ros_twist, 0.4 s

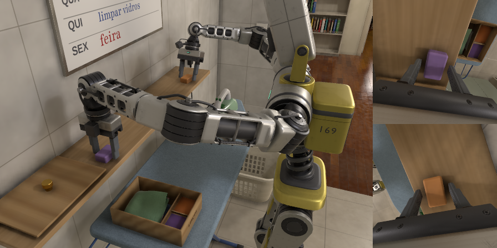R 503 -300 1142, 7 33 -94, 98 -22 0, 60. L 533 331 1142, 0 0 -100, -100 9 0, 60. Base. Camera 57 941 1653, 30 -81 -50, -94 -33 -2

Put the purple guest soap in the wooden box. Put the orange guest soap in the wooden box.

right_twist: {linear: {x: 0.000, y: 0.000, z: -0.003}, angular: {x: 0.02, y: 0.01, z: 0.00}}
right_gripper: {position: 0.050}
left_twist: {linear: {x: 0.000, y: 0.000, z: -0.003}, angular: {x: 0.02, y: -0.01, z: 0.02}}
left_gripper: {position: 0.048}
cmd_vel: {linear: {x: 0.000, y: 0.000}, angular: {z: 0.000}}
